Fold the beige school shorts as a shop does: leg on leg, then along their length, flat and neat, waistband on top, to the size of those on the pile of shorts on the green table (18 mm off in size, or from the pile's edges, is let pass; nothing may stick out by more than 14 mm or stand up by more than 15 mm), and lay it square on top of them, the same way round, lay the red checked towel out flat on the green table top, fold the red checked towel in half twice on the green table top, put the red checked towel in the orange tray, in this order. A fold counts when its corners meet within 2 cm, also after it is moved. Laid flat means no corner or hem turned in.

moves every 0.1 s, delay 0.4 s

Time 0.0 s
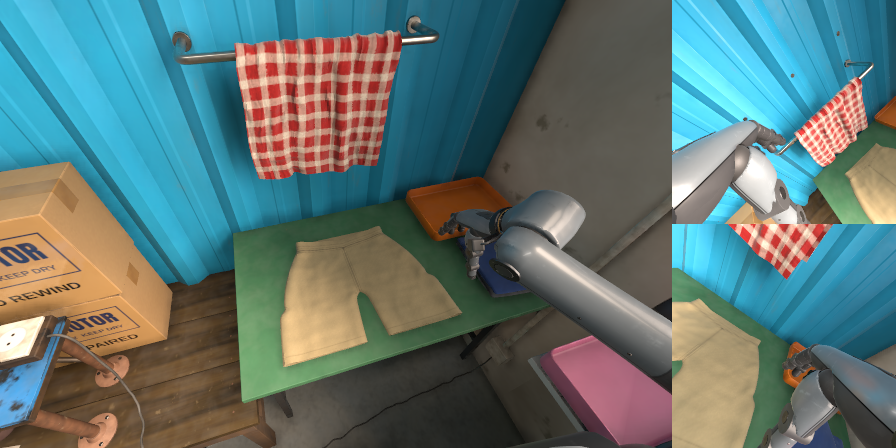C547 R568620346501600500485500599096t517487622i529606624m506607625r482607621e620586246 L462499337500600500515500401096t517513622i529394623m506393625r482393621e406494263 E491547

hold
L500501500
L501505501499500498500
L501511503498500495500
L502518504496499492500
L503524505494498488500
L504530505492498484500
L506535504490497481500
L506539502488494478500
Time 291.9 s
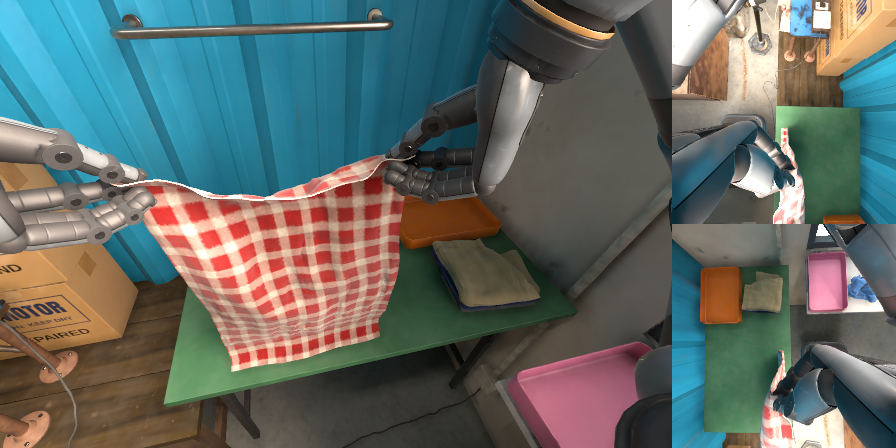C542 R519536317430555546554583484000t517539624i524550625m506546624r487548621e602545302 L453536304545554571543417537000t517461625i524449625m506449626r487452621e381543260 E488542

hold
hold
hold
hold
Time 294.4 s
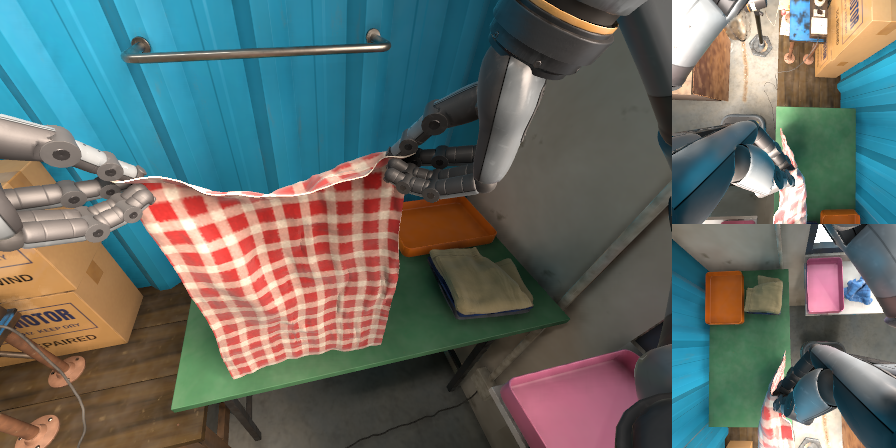C542 R519536317430555546554583484000t517539624i524550625m506546624r487548621e602544303 L453535304545554571543417537000t517461625i524449625m506449626r487452621e381542260 E488542

hold
hold
hold
hold
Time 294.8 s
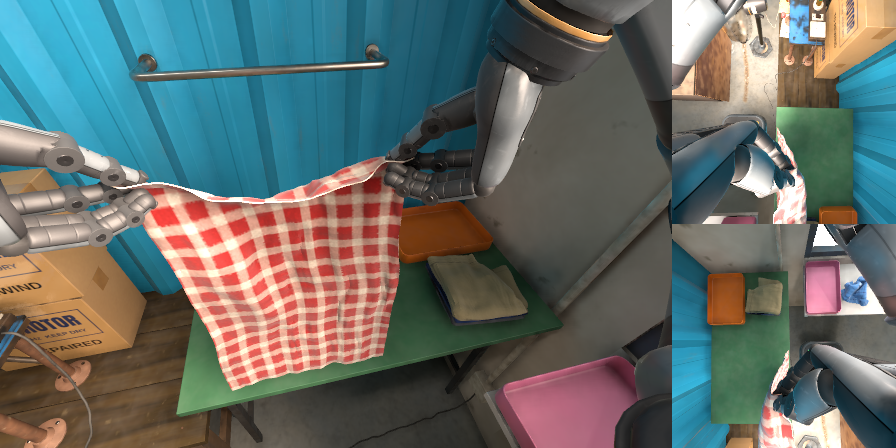C542 R519537317430555546554583484000t517539624i524550625m506546624r487548621e602545303 L453537304545555571543417537000t517461625i524449625m506449626r487452621e381543260 E488542

hold
B500500501
B502500508
B507500521
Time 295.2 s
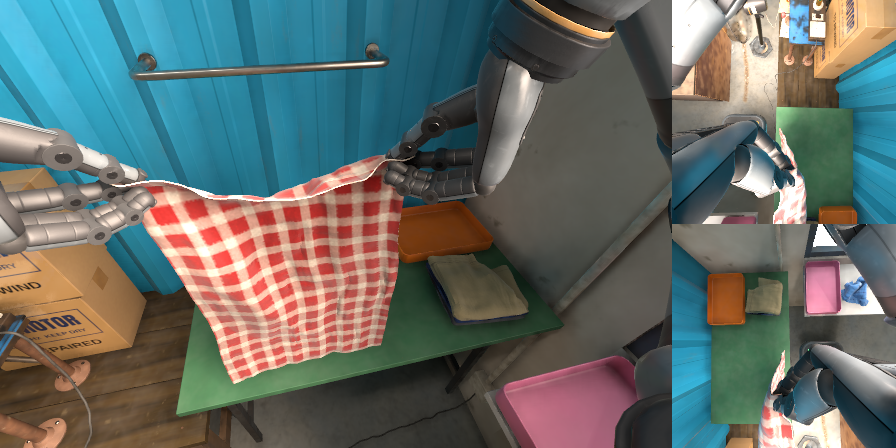C542 R519537317430555546554583483000t517539624i524550625m506546624r487548621e602545303 L453536304545555571543417537000t517461625i524449625m506449626r487452621e381543260 E488542

R499500501 B512500538
B515501552
L496501502 B518501562
R497500501 B520501568
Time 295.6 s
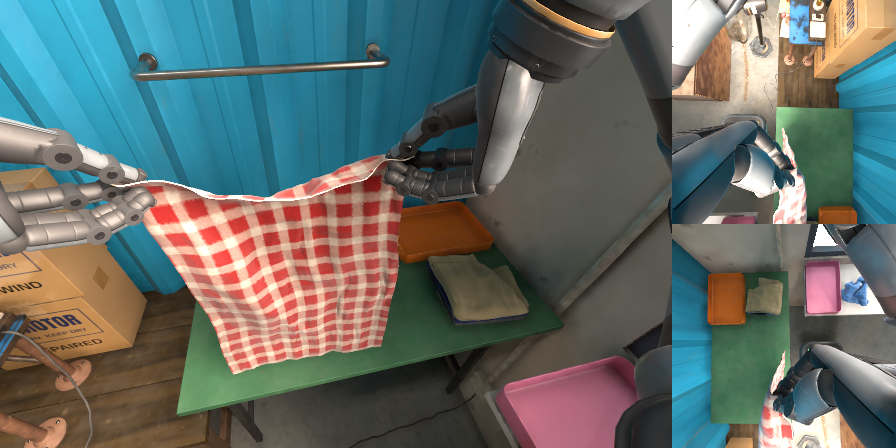C542 R519536317430555546554583484000t517539624i524550625m506546624r487548621e602545303 L453536304545554571543417537000t517461625i524449625m506449626r487452621e381543260 E488542

B522501571
B522502571
B521501568
B518501560
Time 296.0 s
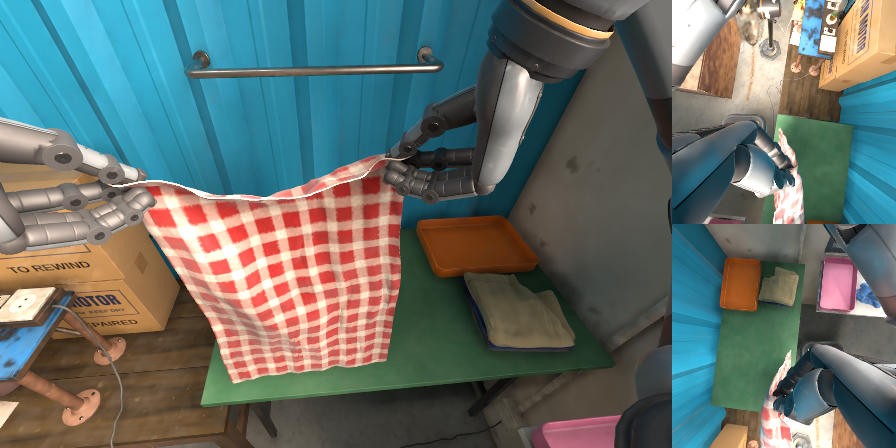C542 R519537317430555546554583483000t517539624i524550625m506546624r487548621e601545302 L452536304545555571543417537000t517461625i524449625m506449626r487452621e381543259 E488542

B515501550
B511501538
R502499497 L502499498 B507501522
B503500508
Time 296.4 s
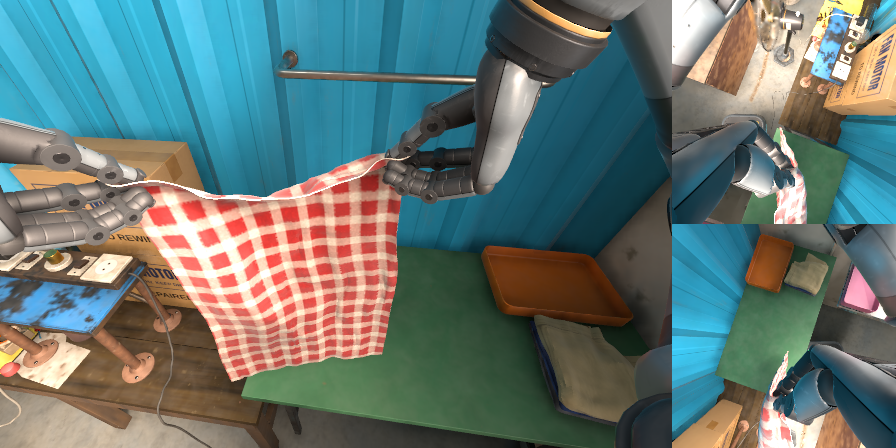C542 R519537317430555546554583483000t517540624i524550625m506546624r487548621e602545302 L452536303545554571543417537000t517461625i524449625m506449626r487452621e381543259 E488542

hold
hold
hold
L499500500
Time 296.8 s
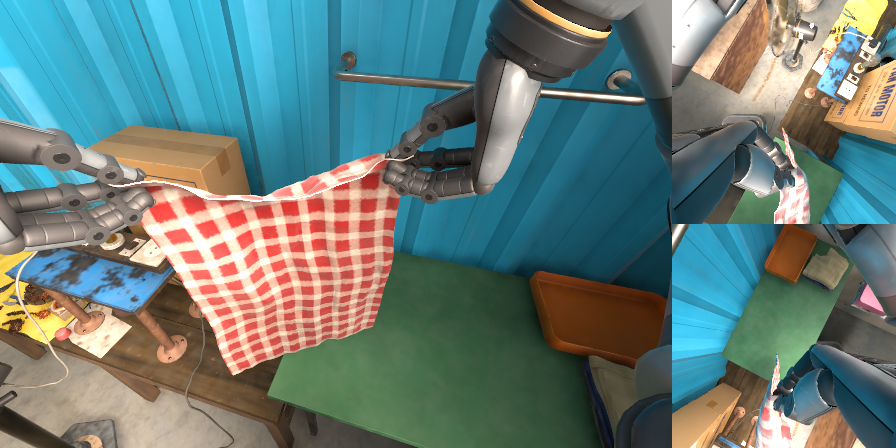C542 R519537317430555546554582483000t517540623i524550625m506547624r487548621e602545302 L453536303545554571542417537000t517461625i524449625m506449626r487452621e382543259 E488542

hold
hold
hold
hold
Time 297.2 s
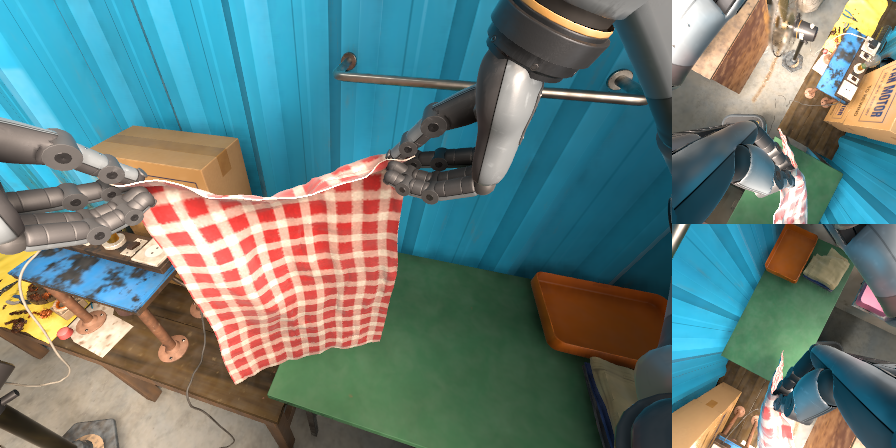C542 R519537317430555546554583483000t517540623i524550625m506547624r487548621e601545303 L452536304545554571543417537000t517461625i524449625m506449626r487452621e381543260 E488542

hold
hold
hold
hold
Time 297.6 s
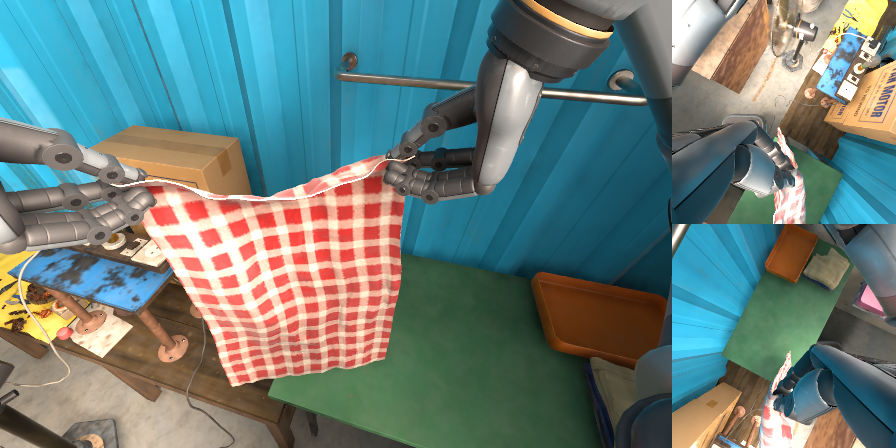C542 R519537317430555546554583483000t517540623i524550625m506547624r487548621e602545303 L453536304545554571543417537000t517461625i524449625m506449626r487452621e381543260 E488542

hold
hold
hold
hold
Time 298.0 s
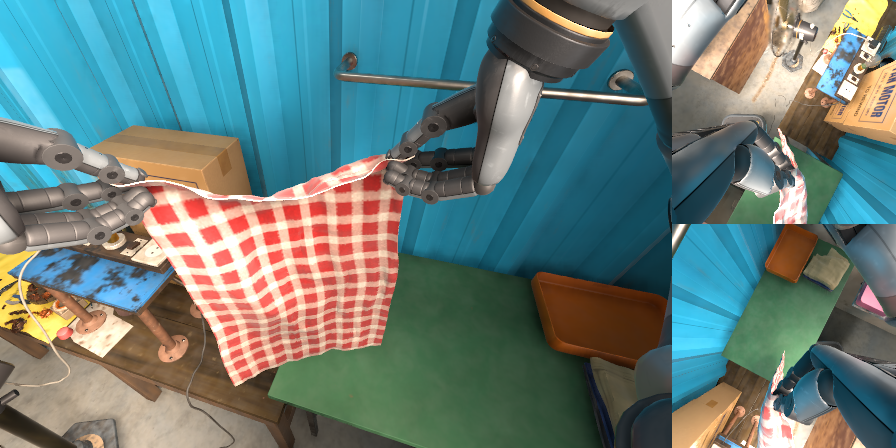C542 R519537317430555546554583483000t517540623i524550625m506547624r487548621e602545303 L453536304545554571543417537000t517461625i524449625m506449626r487452621e381543260 E488542

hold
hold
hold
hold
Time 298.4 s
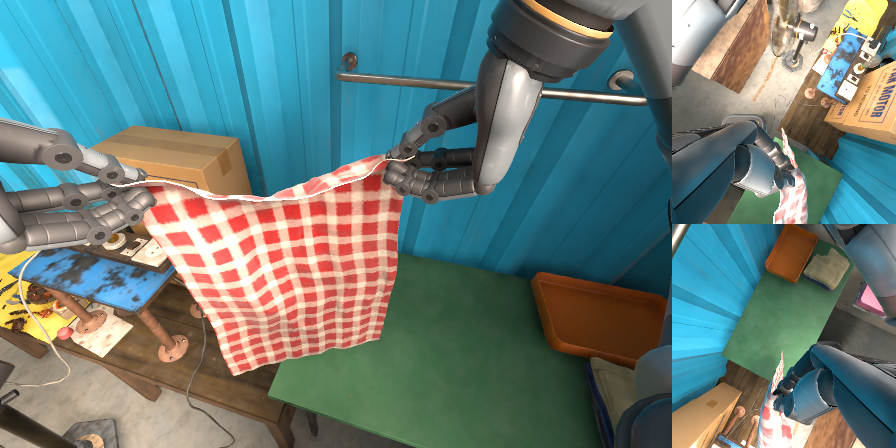C542 R519537317430555546554583483000t517540623i524550625m506547624r487548621e602545303 L453536304545554571543417537000t517461625i524449625m506449626r487452621e381543260 E488542

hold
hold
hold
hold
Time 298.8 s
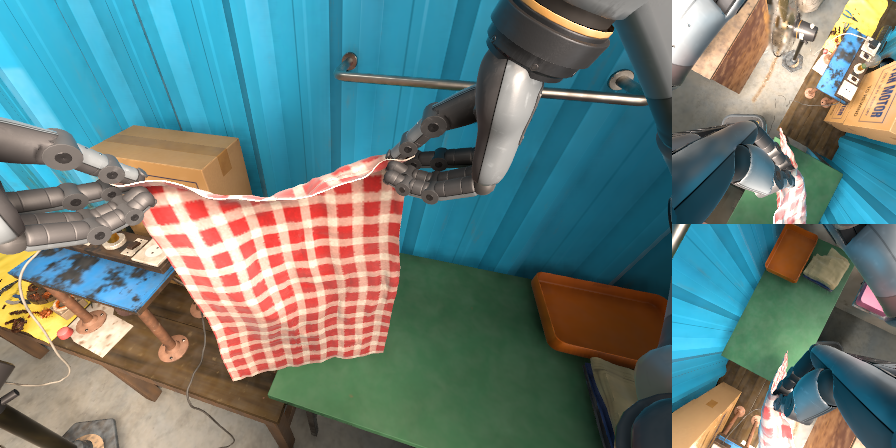C542 R519537317430555546554583483000t517540623i524550625m506547624r487548621e602545303 L453536304545554571543417537000t517461625i524449625m506449626r487452621e381543260 E488542

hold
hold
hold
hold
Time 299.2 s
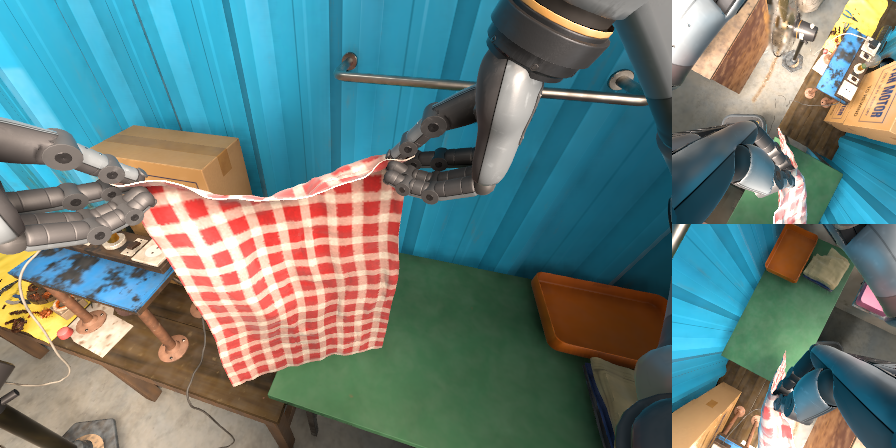C542 R519537317430555546554583483000t517540623i524550625m506547624r487548621e602545303 L453536304545554571543417537000t517461625i524449625m506449626r487452621e381543260 E488542

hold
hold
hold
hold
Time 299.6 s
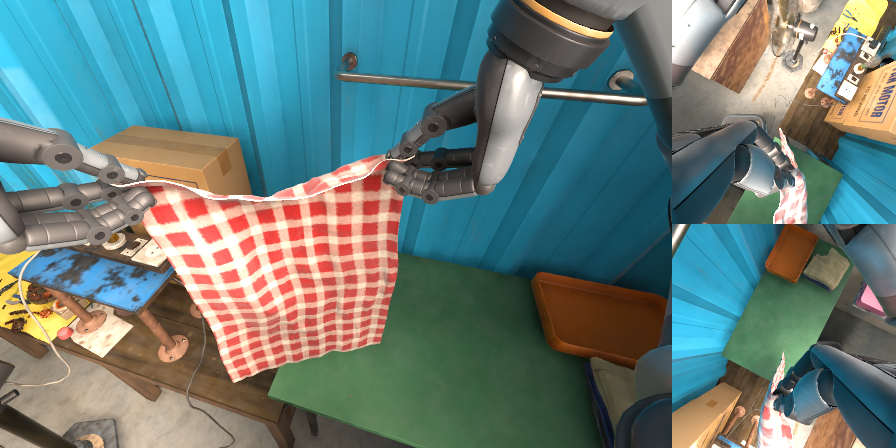C542 R519537317430555546554583483000t517540623i524550625m506547624r487548621e602545303 L453536304545554571543417537000t517461625i524449625m506449626r487452621e381543260 E488542

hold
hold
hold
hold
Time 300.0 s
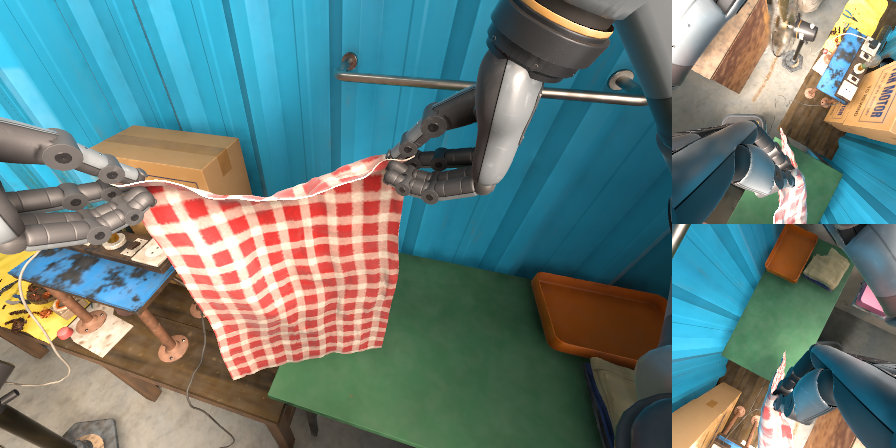C542 R519537317430555546554583483000t517540623i524550625m506547624r487548621e602545303 L453536304545554571543417537000t517461625i524449625m506449626r487452621e381543260 E488542

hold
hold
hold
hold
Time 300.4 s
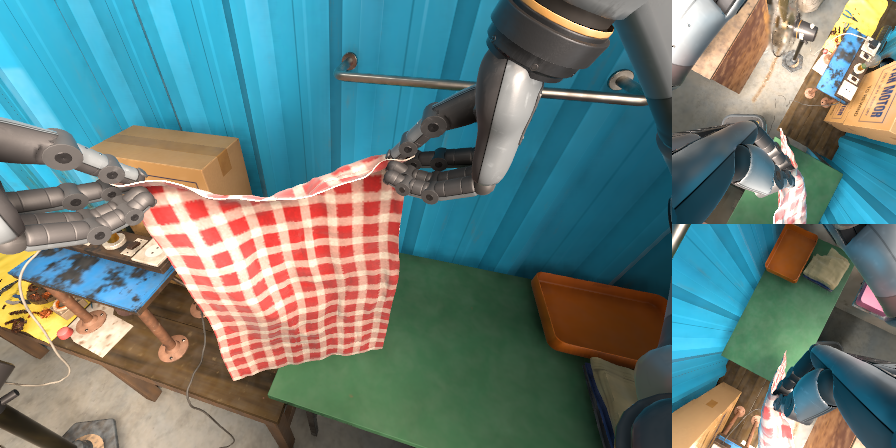C542 R519537317430555546554583483000t517540623i524550625m506547624r487548621e602545303 L453536304545554571543417537000t517461625i524449625m506449626r487452621e381543260 E488542

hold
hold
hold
R498500503e501498499 L499500498499497500500e498497497
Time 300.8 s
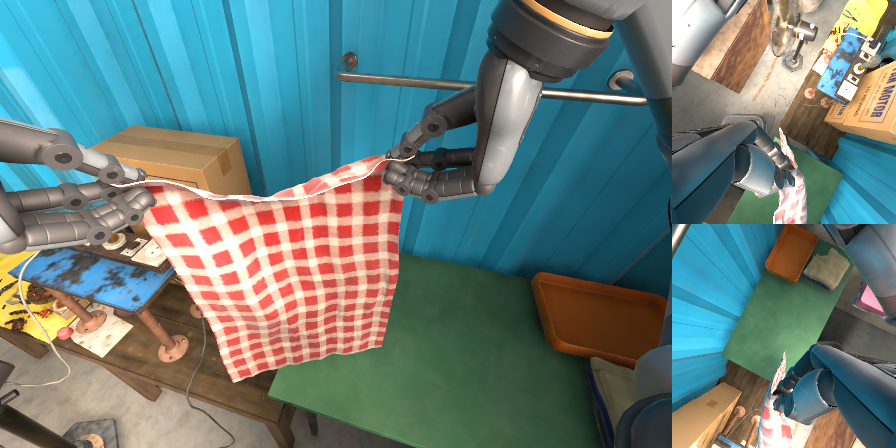C542 R519537317430555546554583483000t517540623i524550625m506547624r487548621e602545303 L453536304545554571543417537000t517461625i524449625m506449626r487452621e381543260 E488542

R496500507500499501500e502496497 L499501496498493499500e497491492
R495500510500499502500e503496497 L499501494498491499500e498486489
R494500511500499502500e502496497 L499500494497491499500e497483487
R493500511500499502500e503494497 L499500494497490498500e497484485
R492501512500499502500e503492495 L499500494497489498500e499483487
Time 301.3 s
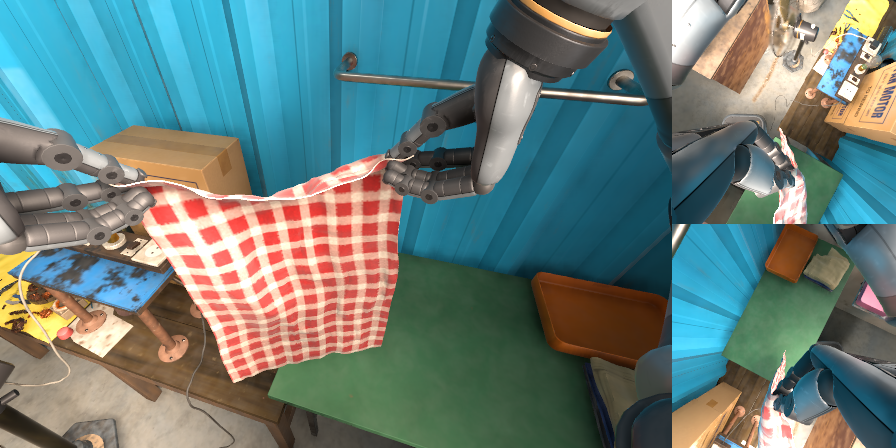C542 R519537318430555546554583483000t517540623i524550625m506547624r487548621e602544302 L452536303544555571542417538000t517461625i524449625m506449626r487452621e381542259 E488542

R491501514500499503500e503491495 L498500493496488499500e500483489
R490500514500499503500e502491497 L499500493496487499500e501483490
R489501515500499503500e500492499 L500500493496486498500e502485492
R488501515500498503500e498493501 L500500493496486498500e503486494
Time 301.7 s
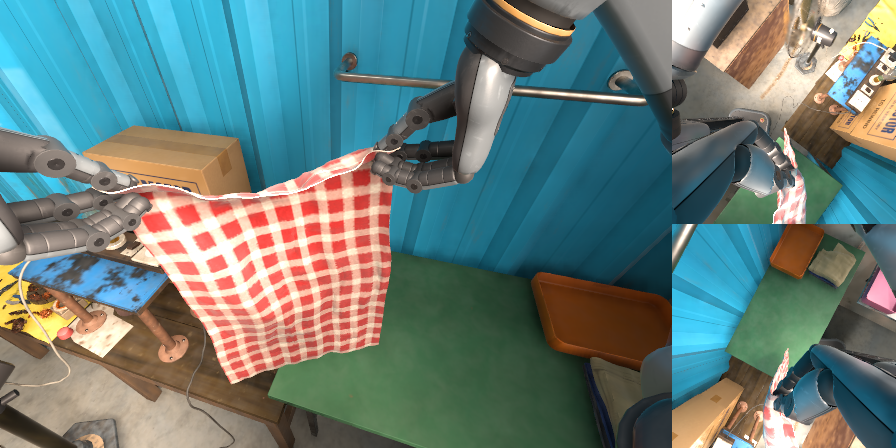C542 R516537323428553545552584484000t517540623i524550625m506547624r487548621e603542301 L451537301534557575534418546000t517461625i524449625m506449626r487452621e379536254 E488542

R487501515500498503500e495497505 L501500494496486498500e503486495
R487501516500499503500 L501500494495485498500e504486497
R486501516500499503500 L501500494495484498500e504488499
R485501516500498503500 L502500494496485498500e504492503
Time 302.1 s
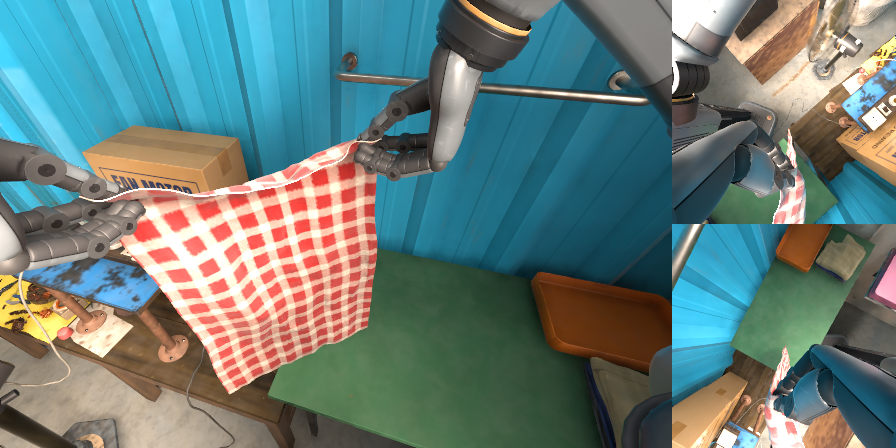C542 R511537329425550543549586485000t517540623i524550625m506547624r487548621e603538300 L451537298520561577522421557000t517461625i524449625m506449626r487452621e380528249 E488542

R484500515500498503500 L503500494495485497500e505494507
R484500515500499503500 L503500495495484497500
R483501515500499503500 L503500496496484498500
R483501514500499503500 L504500496496484498500
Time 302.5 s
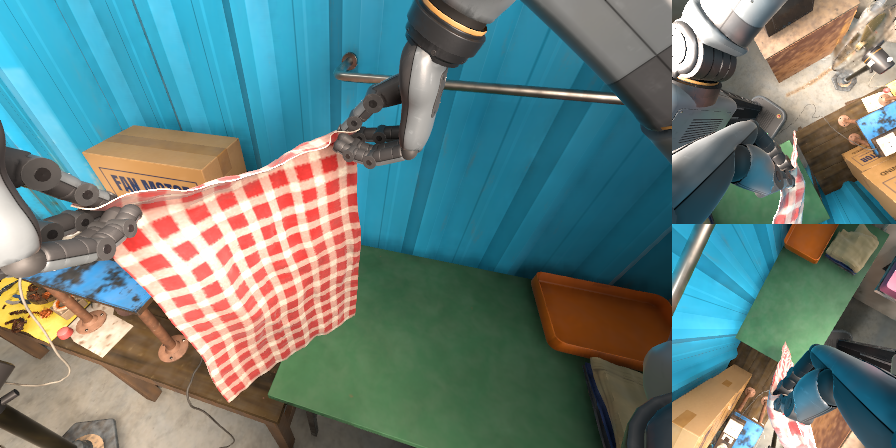C542 R505537336422547542546588485000t517540623i524550625m506547624r487548621e600538303 L450537295504565576505424565000t517461625i524449625m506449626r487452621e382522248 E488542

R483501513500499503500 L505500496495485498500
R483501512500498503500 L505500497495485498500
R483501512500498503500 L504500497496485498500
R483500511500499503500 L504500498496486498500
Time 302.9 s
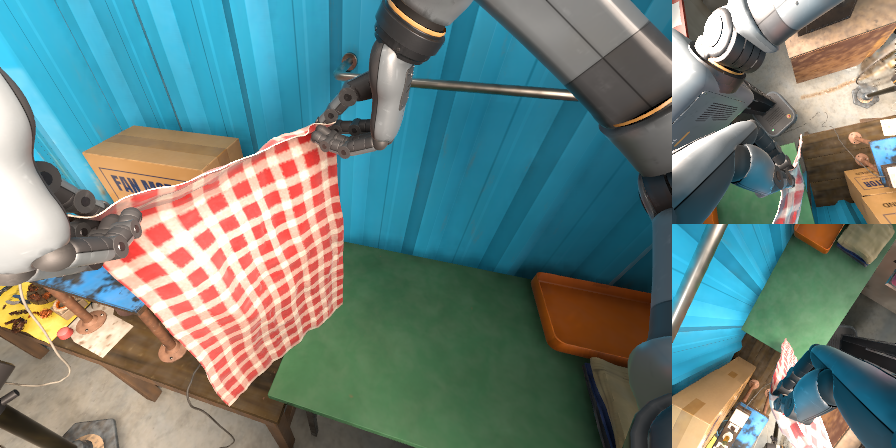C542 R498538343419544539542590486000t517540623i524550625m506547624r487548621e594540308 L451537293489571570486429569000t517461625i524449625m506449627r487452621e384520252 E488542

R483500510500499503500 L505500499496486498500
R484501510500499503500 L505500499496487498500
R485501509500499503500 L505500499497488498500
R486500508500499502500 L504500499497488499500
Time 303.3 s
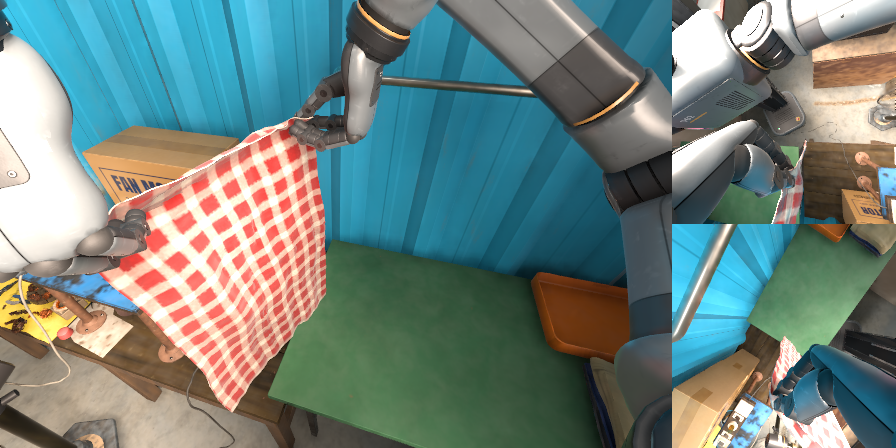C542 R490538349417541537539591487000t517540623i524551625m506547624r487548621e588541312 L453537291475576561468434569000t517461625i524449625m506449627r487452621e386518255 E488542

R487500507500499502500 L504500499497489499500
R487501506500499502500 L504500500497490498500
R489500506500500502500 L504500500497491498500
R491500505500500502500 L503500500498493499500
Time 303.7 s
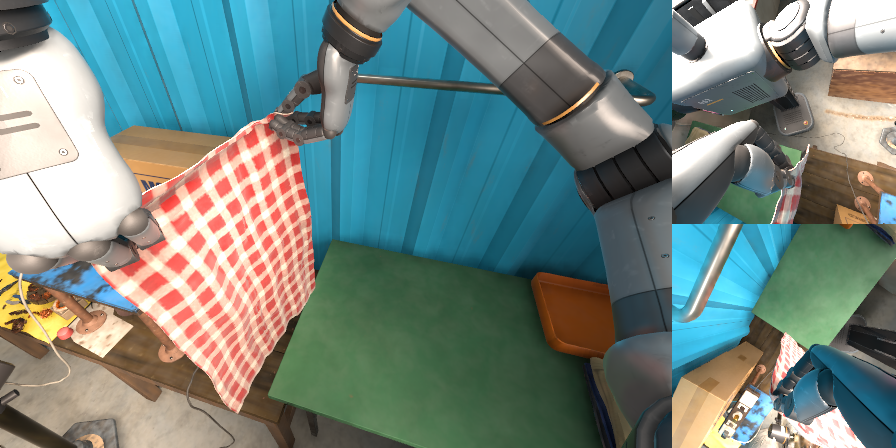C542 R483538353414537536535593487000t517540623i524551625m506547624r487548621e583542315 L454538290466580550453439564000t517461625i524449625m506449627r487452621e388517258 E488542

R495500503 L501499500499496500500
hold
hold
hold
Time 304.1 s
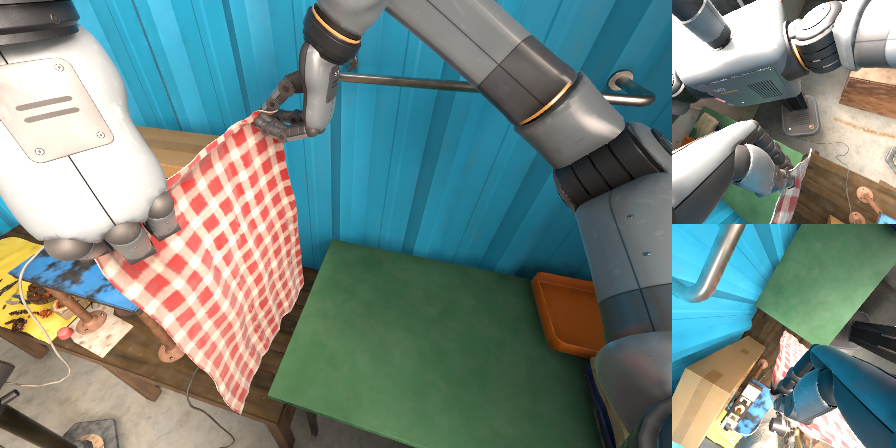C542 R477538356413535534533594487000t517540623i524551625m506547624r487548621e578542317 L456538290460582541442443558000t516461625i524449625m506449627r487452621e390517260 E488542

L500500499
hold
hold
hold
